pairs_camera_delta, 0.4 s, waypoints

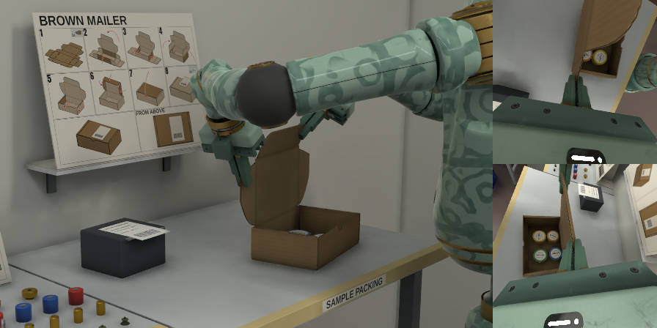R 115 -68 1672, -61 71 -34, -79 -51 35, 3. L -4 29 1509, 24 81 54, 86 9 -51, 2. Base. Camera 1280, 1 -98 -19

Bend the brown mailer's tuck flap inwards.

R: position x=+11 y=+14 z=-4 rotation rx=+14.2 ry=-4.7 rz=+24.3 grip=+1 | L: position x=+0 y=+0 z=+0 rotation rx=-0.2 ry=+0.0 rz=-0.5 grip=+1 | base forward=+0 left=+0 turn_left=+0.0
